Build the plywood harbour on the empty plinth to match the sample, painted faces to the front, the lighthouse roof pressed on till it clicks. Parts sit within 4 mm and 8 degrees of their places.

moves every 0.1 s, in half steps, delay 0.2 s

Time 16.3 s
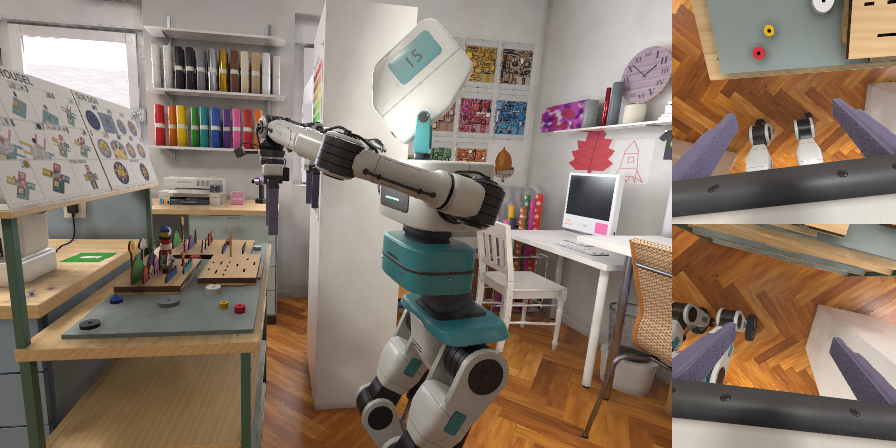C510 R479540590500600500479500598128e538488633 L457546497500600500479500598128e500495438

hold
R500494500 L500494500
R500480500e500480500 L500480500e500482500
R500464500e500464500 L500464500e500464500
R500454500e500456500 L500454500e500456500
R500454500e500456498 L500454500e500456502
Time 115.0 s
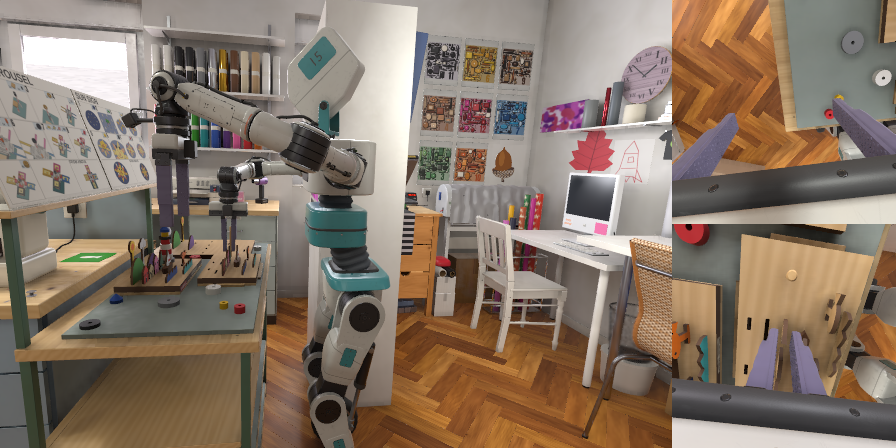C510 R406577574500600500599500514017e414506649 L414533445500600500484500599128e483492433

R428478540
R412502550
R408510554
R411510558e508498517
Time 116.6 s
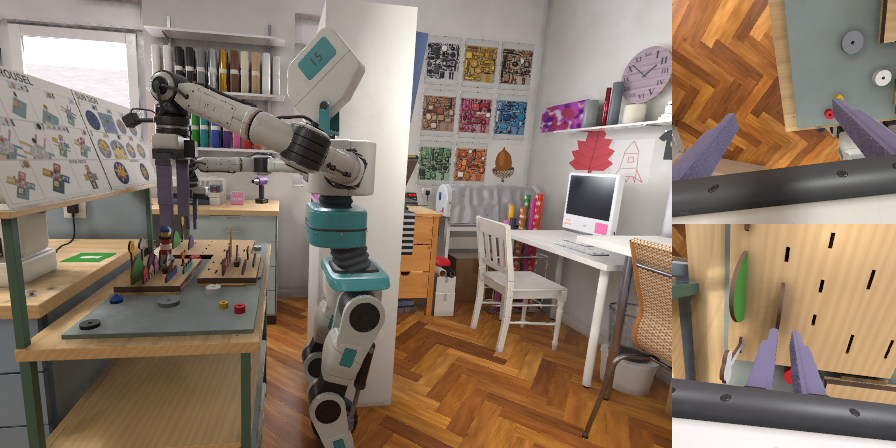C510 R350575631501600499599500514017e419507660 L414533446500600500484500599128e483492433

R498508500
hold
R500500500
R500504500
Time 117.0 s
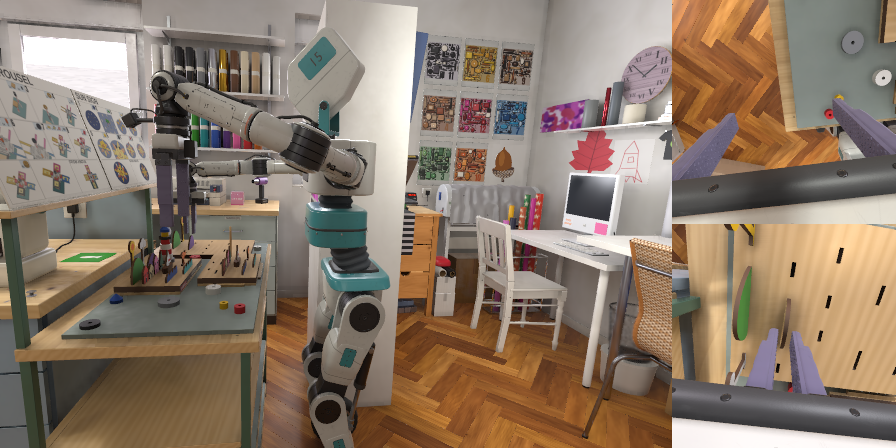C510 R349579632500600500599500514017e419508660 L414533445500600500484500599128e483492433

R500520500
R502536500
R500542500
R500538500
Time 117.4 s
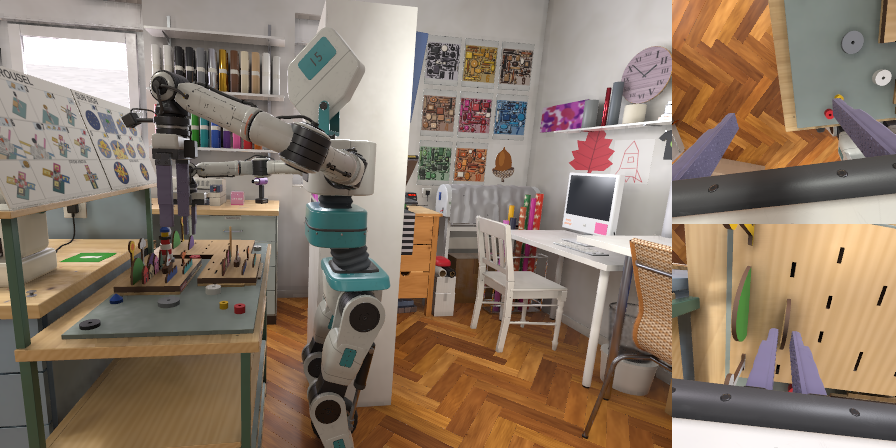C510 R349582632500600500599500514017e419510660 L414533445500600500484500599128e483492433

R500522500
hold
hold
R500500500500500500483
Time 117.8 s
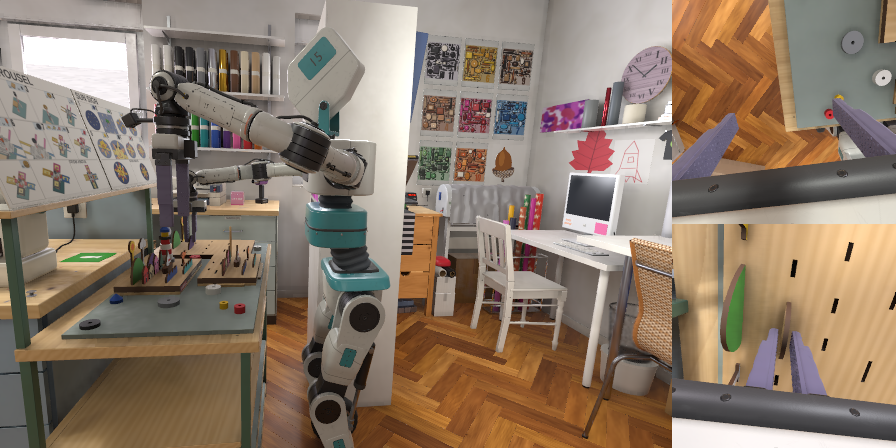C510 R349588632500600500599500514017e419512659 L414533445500600500484500599128e483492433

hold
hold
hold
hold
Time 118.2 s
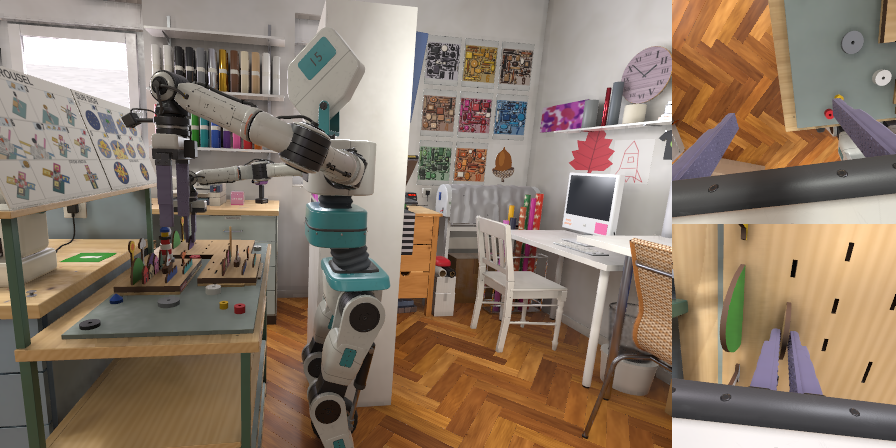C510 R349588632500600500599500514005e419512659 L414533445500600500484500599128e483492433

hold
R500496500
R500478500
R500462500
R500462500
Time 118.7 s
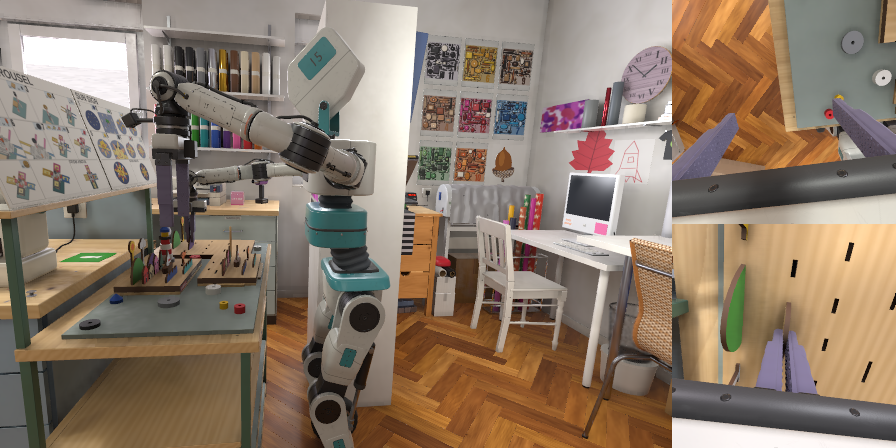C510 R349586632500600500599500514005e419511659 L414533445500600500484500599128e483492433

R503470494
R524482471
R546492444
R560496430
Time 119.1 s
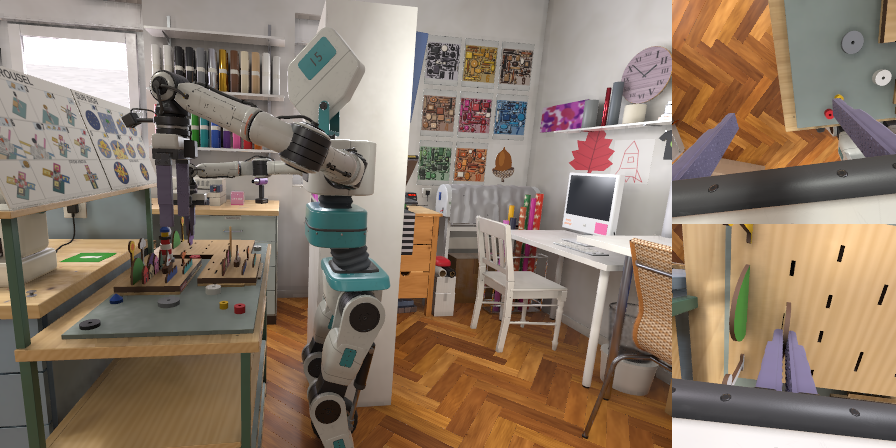C510 R351580629500600500599500514005e419508661 L414533446500600500484500599128e483492433

R565496424e507492511
R565496424
R563496422
R565498422
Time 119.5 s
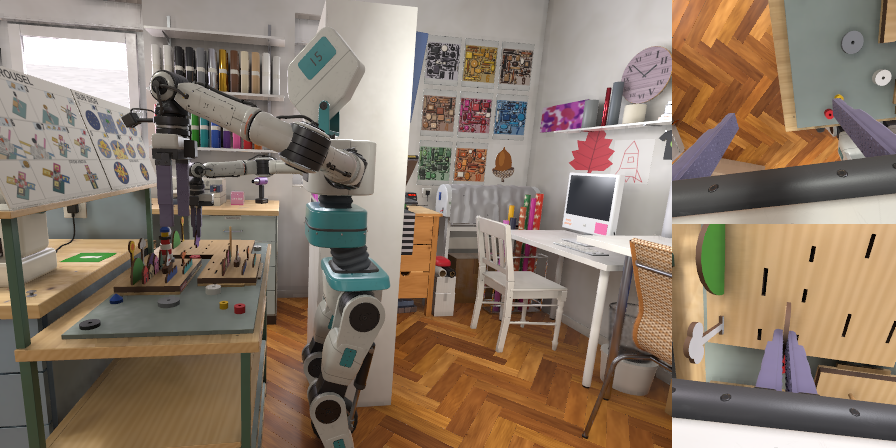C510 R365579613499600501599501514005e421507664 L414533446500600500484500599128e483492433

R565498422
R563496422
R563496422
R565496422
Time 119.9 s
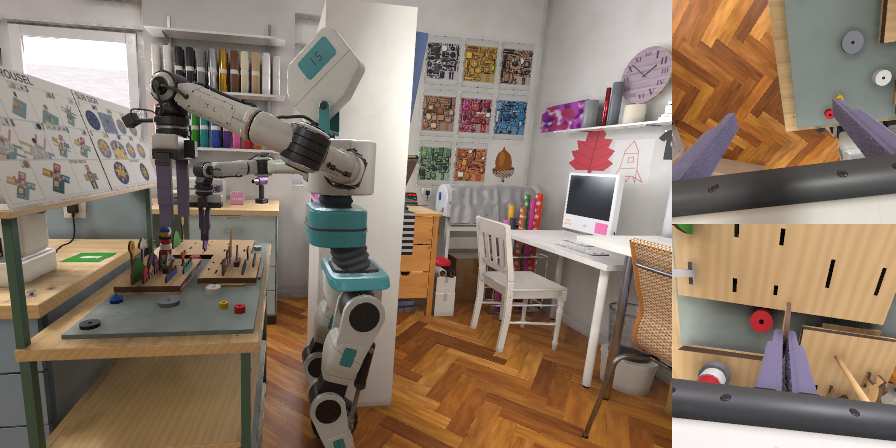C510 R379578596499600500599501514005e419508660 L414533446500600500484500599128e483492433

R565498424
R563500426
R558504429e484500455
R541512449e489498466
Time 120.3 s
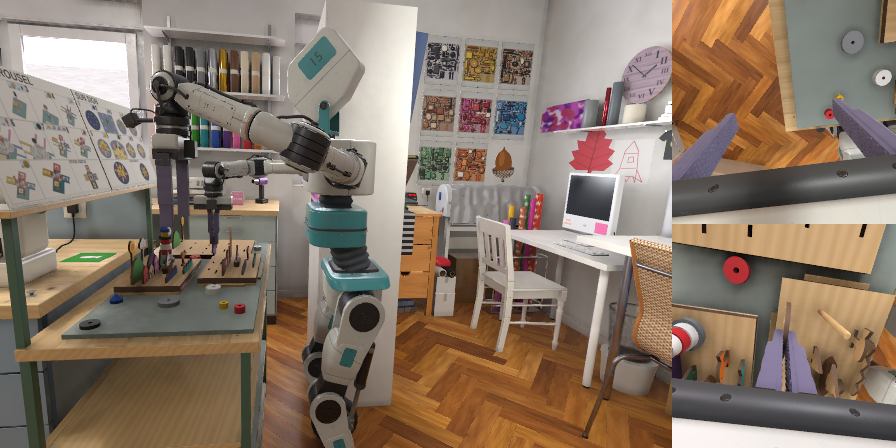C510 R393578579500600500599500514005e415508651 L414533445500600500484500599128e483492433

R524518471e495506481
R510512487
hold
hold
